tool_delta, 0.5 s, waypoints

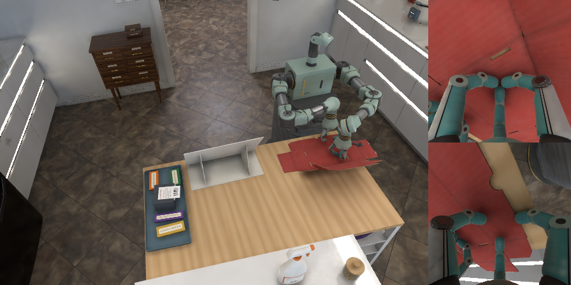R 601 1361 1291, 4 97 -22, 78 11 62, 52, tips 0 -33 134, 32 19 134, -28 17 134. L 627 1368 1157, 0 100 -1, 16 -1 -99, 8, tips 0 12 132, 10 -5 132, -10 -6 132. Base. Camera 1370, -6 72 69, 100 8 0

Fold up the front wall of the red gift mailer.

R492495492500499500487t500500501i493496500m499500500 L500499517501500500515t500506505i506494506m493497506 B500500500
